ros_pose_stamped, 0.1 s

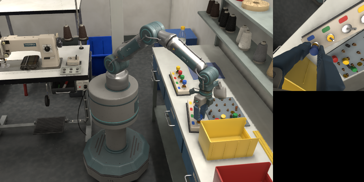R 554 -386 79, -1 1 -100, 69 73 0, 24. Camera 356 -1580 1025, -10 82 -56, 99 12 0
pose: {position: {x: 0.5539, y: -0.3862, z: 0.0790}, orientation: {x: -0.370, y: -0.929, z: -0.002, w: 0.006}}
gripper: {position: 0.0239}

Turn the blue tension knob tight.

pose: {position: {x: 0.5587, y: -0.3926, z: 0.0793}, orientation: {x: -0.598, y: -0.802, z: 0.004, w: 0.001}}
gripper: {position: 0.0142}
